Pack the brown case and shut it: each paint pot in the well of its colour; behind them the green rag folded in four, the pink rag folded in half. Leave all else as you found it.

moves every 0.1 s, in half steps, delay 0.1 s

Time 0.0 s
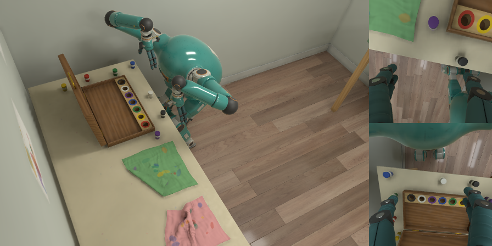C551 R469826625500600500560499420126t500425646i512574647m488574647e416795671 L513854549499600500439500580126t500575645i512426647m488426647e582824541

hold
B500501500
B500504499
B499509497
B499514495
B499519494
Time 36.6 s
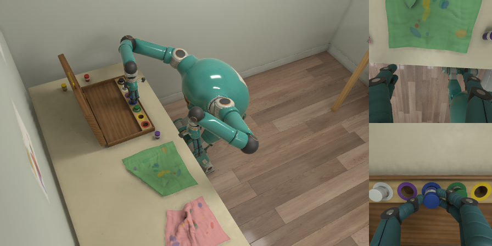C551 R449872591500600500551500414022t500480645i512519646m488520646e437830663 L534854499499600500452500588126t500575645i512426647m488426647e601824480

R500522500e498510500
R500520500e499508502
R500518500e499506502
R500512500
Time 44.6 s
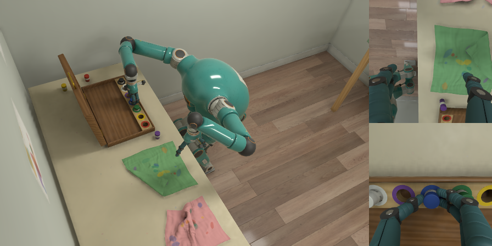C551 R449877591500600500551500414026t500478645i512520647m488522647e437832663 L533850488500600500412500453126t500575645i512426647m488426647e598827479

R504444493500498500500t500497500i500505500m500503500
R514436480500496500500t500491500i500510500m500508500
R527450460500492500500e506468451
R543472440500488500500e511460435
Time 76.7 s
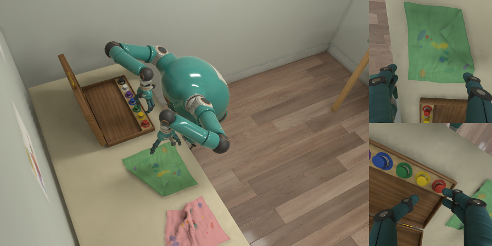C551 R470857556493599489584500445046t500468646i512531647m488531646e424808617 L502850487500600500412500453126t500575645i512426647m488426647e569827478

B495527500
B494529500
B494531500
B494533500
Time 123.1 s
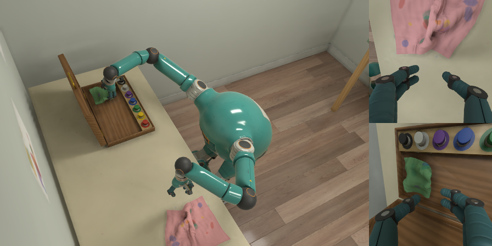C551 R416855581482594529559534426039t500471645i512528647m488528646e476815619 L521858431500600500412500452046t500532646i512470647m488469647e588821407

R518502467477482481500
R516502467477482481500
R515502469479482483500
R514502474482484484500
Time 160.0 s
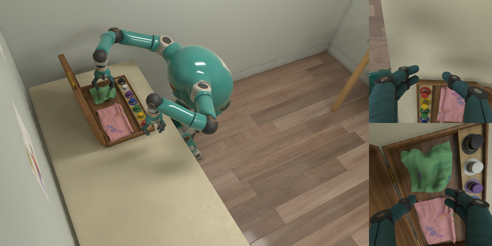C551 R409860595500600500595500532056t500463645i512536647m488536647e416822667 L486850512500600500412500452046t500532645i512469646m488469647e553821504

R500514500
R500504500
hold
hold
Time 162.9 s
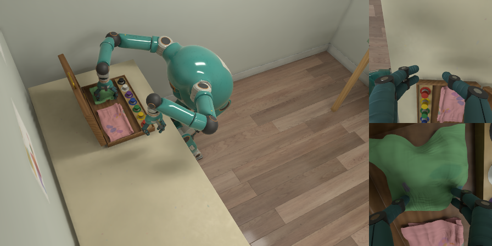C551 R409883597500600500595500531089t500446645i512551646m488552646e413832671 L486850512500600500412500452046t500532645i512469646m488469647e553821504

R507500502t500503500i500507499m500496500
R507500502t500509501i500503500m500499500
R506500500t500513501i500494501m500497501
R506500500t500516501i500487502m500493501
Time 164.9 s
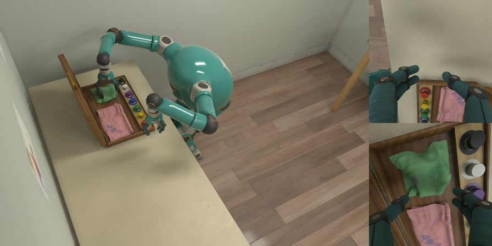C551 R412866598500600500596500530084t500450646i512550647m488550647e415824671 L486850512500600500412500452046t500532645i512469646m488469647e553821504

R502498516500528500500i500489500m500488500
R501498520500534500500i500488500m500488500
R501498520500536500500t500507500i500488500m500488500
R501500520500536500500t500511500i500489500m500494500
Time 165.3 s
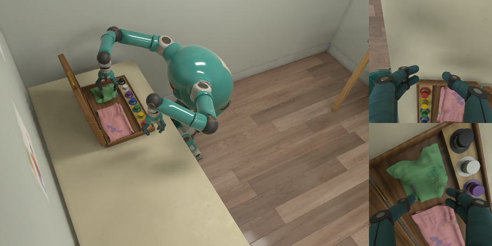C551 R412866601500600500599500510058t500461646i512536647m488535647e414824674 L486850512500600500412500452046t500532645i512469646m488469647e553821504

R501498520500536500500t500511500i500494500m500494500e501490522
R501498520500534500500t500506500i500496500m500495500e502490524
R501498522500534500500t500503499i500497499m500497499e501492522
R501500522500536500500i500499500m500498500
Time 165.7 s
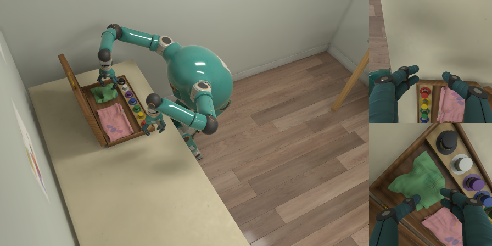C551 R412865606500600500599500483038t500472646i512526647m488527647e415823679 L486850512500600500412500452046t500532645i512469646m488469647e553821504

R501498520500536500500t500501500
R501498520500536500500
R501498520500536500500
R503498520500536500500
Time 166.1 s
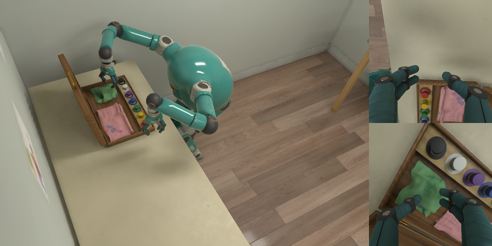C551 R413865611499600500589500454035t500473646i512526647m488525647e415822685 L486850512500600500412500452046t500532645i512469646m488469647e553821504

R501498520500536500500
R501498520500534500500
R501498520500534500500e505490519
R501498520500536500500
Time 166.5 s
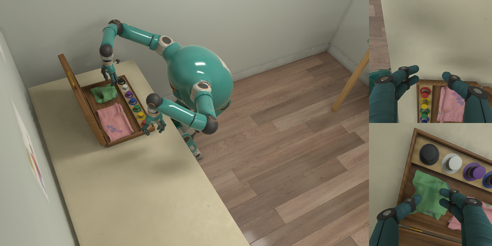C551 R413865615499600500576500435035t500473646i512526647m488525647e415821688 L486850512500600500412500452046t500532645i512469646m488469647e553821504

R501498520500536498500
R500500518500532498500
R501502514502526500500
R500508510502518500500
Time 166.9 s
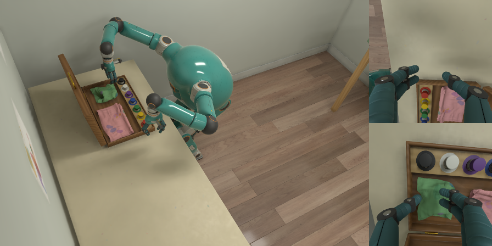C551 R413864619500600499556499417035t500473646i512526647m488525647e416820693 L486850512500600500412500452046t500532645i512469646m488469647e553821504

R500514506500510500500
R501514504
R500510502500502500500
hold
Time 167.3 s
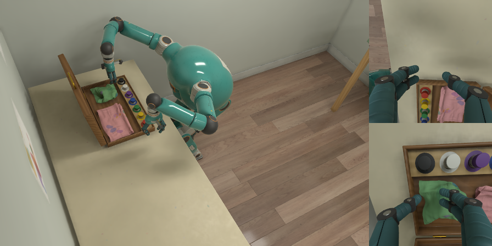C551 R414867621500600500548500412035t500473646i512526647m488525647e416821695 L486850512500600500412500452046t500532645i512469646m488469647e553821504

hold
hold
R502518500t500503499i500497499m500497499
R502538501498500500500t500506499i500495499m500495499
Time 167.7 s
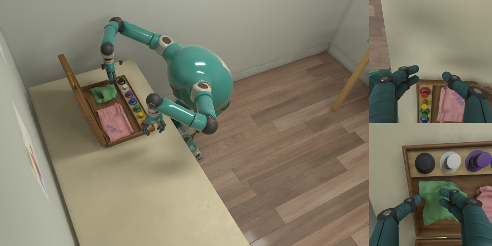C551 R414868621500600500548500412035t500474646i512525647m488525647e416821695 L486850512500600500412500452046t500532645i512469646m488469647e553821504

R503552503498500499500t500502499i500498499m500498499e497516511
R502554501t500504499i500496499m500497499e497516511
R502548501498500499500t500499501i500501501m500501501e496518509
R502540501i500501501e497514505
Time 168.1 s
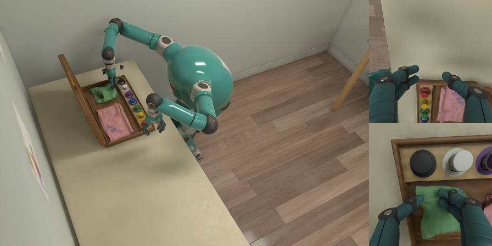C551 R414879621501600499548498412026t500478645i512521646m488521646e415825696 L486850512500600500412500452046t500532645i512469646m488469647e553821504

R500524500t500498501m500502501
R500512500
Rt500499500
hold
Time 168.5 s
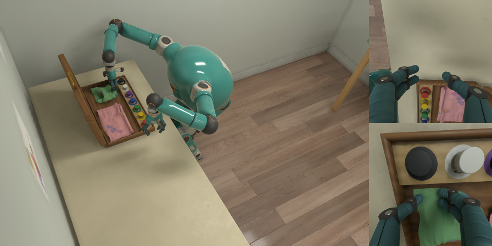C551 R414882621501600498548498412028t500477645i512523647m488522646e415826697 L486850512500600500412499452046t500532645i512469646m488469647e553821504

hold
Rt500498501
Rt500503501i500495500m500497501
R500504500t500504500m500496500
Rt500505500i500494500m500495500
Rt500506500i500494500m500495500
Ri500494500m500495500
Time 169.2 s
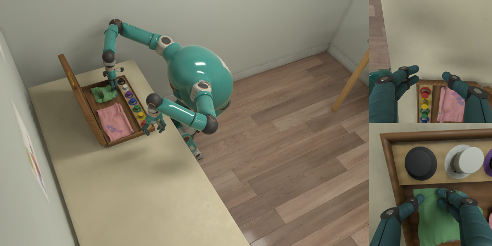C551 R414882621501600498548498412023t500479646i512518647m488520647e415826697 L486850512500600500412500452046t500532645i512469646m488469647e553821504

Rt500506500i500494500m500495500
Rt500506500i500494500m500494500
Rt500507500i500494500m500494500
Rt500507499i500494499m500494499
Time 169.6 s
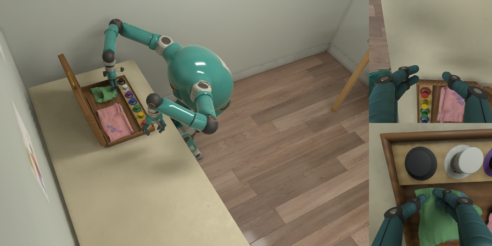C551 R414882621501600498548498412012t500485646i512511647m488517647e415826697 L486850512500600500412499452046t500532645i512469646m488469647e553821504

Rt500508499i500493499m500494499
Rt500508499i500493499m500494499
Rt500502499
Ri500494500m500495500
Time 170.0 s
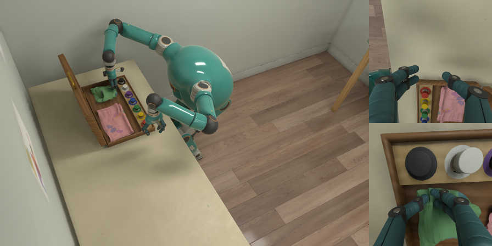C551 R414882621501600498548498412004t500489647i512507647m488513647e415826697 L486850512500600500412499452046t500532645i512469646m488469647e553821504

Ri500498499m500495500
Ri500499499m500495500
Rm500494500
Rt500504499i500496499m500498499
Rt500507497i500494498m500496498
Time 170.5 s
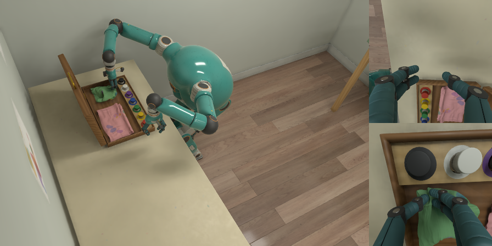C551 R414882621501600497548497412001t500489646i512505647m488509647e415826697 L486850512500600500412499452046t500532645i512469646m488469647e553821504

Ri500493498m500496498
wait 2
R499492502
R498476500
R500460492
R501452481
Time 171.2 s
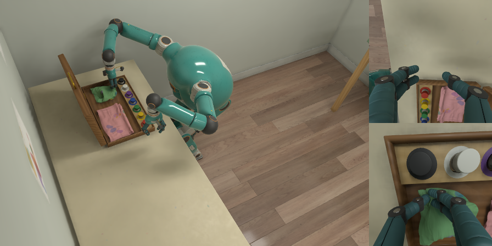C551 R414880621501600498548498412000t500490645i512503647m488507646e415826697 L485850512500600500412500452046t500532645i512469646m488469647e553821504

R500448473
R499452469
R499462471
R501472479
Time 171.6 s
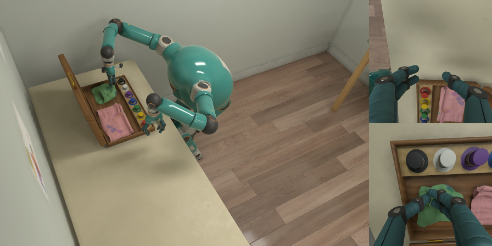C551 R414869616501600498548498412000t500490645i512503647m488507646e415822691 L486850512500600500412500452046t500532645i512469646m488469647e553821504

R501484489
hold
hold
R498490499499494504500
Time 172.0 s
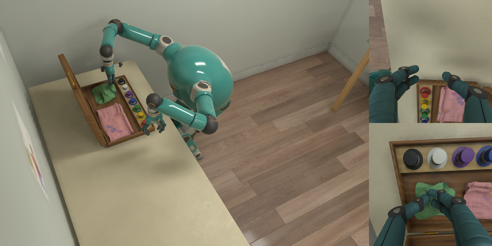C551 R414865613501600498548498412000t500490645i512503647m488507646e415821688 L486850512500600500412500452046t500532645i512469646m488469647e553821504

R497476495500488506500
R496462491498480509500e508478490
R493452487499476511500
R493446487497474513500
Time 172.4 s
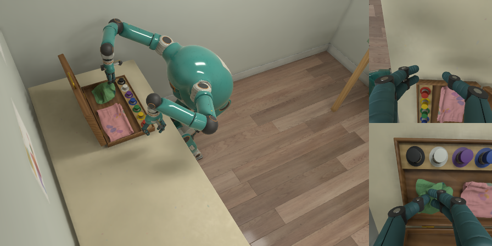C551 R413859612496600497557500418000t500490645i512503647m488507646e417817686 L486850512500600500412500452046t500532645i512469646m488469647e553821504

R495446487497472513500
R493446489497472513500
R493448487499472513500
R495448489499472513500
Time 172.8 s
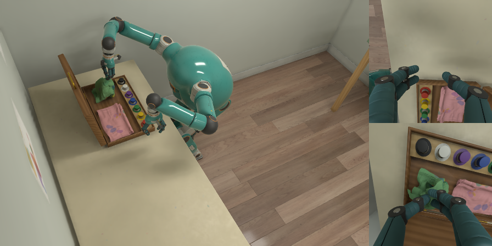C551 R412849609488599494571504430000t500490645i512503647m488507646e418814684 L486850512500600500412500452046t500532645i512469646m488469647e553821504

R497450488501472514500e512474489
R498448492502472516500e514472488
R500448492504468516500e514474488
R500450494506468515500
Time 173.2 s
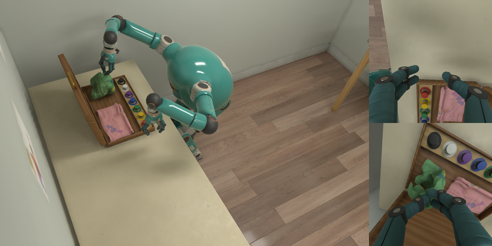C551 R411837607480597491584513446000t500490645i512503647m488507646e420809682 L486850512500600500412499452046t500532645i512469646m488469647e553821504

R502448493506468517500
R503450495506468517500
R503450495506468517500t500505498
R503450495506468517500
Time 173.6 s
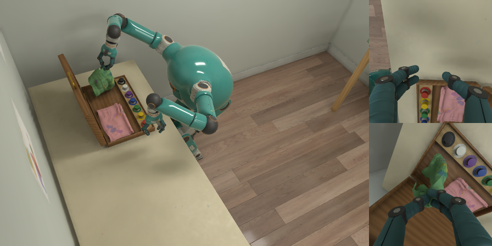C551 R411826606470595489592525469000t500491645i512503647m488507646e423804679 L486850512500600500412500452046t500532645i512469646m488469647e553821504

R503450495506468517500
R502450493506466517500
R502452493508466516500
R501452496508468516500e516478498
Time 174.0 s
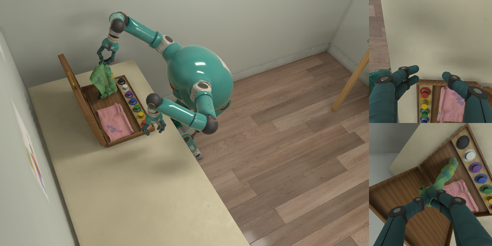C551 R412815605462591485592538494000t500491645i512503647m488506646e426800677 L486850512500600500412500452046t500532645i512469646m488469647e553821504

R503450495506468517500e517478502
R503450495506468517500e515480500
R501452496506468515500
R501454496506470515500
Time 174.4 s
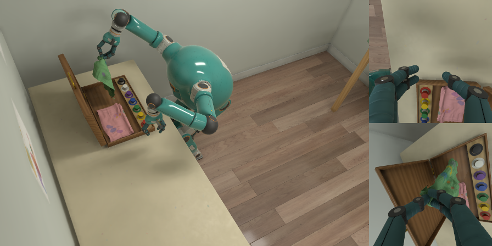C551 R412804603454587480585549519000t500491645i512503647m488506646e429795677 L486850512500600500412500452046t500532645i512469646m488469647e553821504

R501460496506472515500
R501468498505480511500
R502478500501486506500
hold
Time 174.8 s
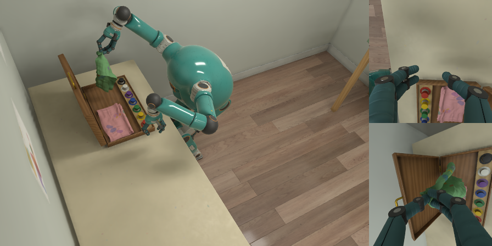C551 R412796603451583474574556537000t500491645i512503647m488506646e431793676 L486850512500600500412500452046t500532645i512469646m488469647e553821504

R500496500500498502500
hold
R500500500
hold
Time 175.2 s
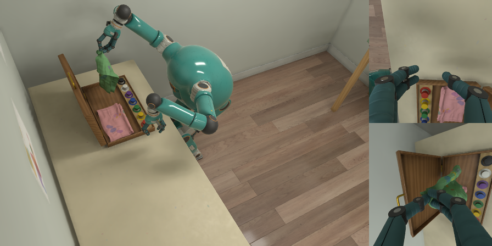C551 R412794602450582473572557540000t500491645i512503647m488506646e431792676 L486850512500600500412500452046t500532645i512469646m488469647e553821504

hold
hold
hold
hold
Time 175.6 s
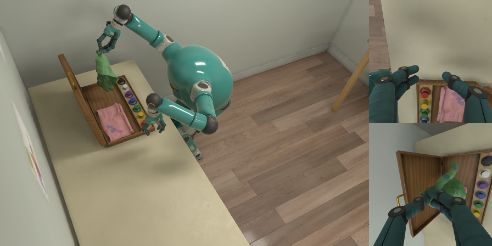C551 R412794602450582473572557540000t500491645i512503647m488506646e431792676 L486850512500600500412500452046t500532645i512469646m488469647e553821504

hold
hold
hold
B500502500
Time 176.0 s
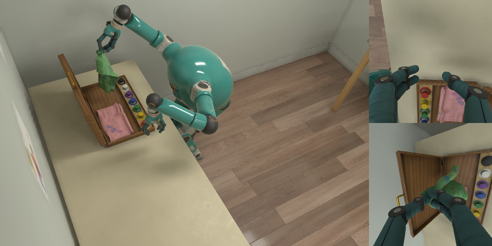C551 R412794602450582473572557540000t500491645i512503647m488506646e431792676 L486850512500600500412500452046t500532645i512469646m488469647e553821504

B500506500
B500509500
B501512500
B501515500
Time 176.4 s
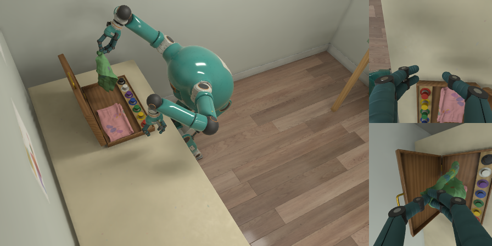C551 R413794601450582473572557540000t500491645i512503647m488506646e432792675 L487850510500600500412500452046t500532645i512469646m488469647e554821502

B501519499
B500522499
B500524500
B501526500
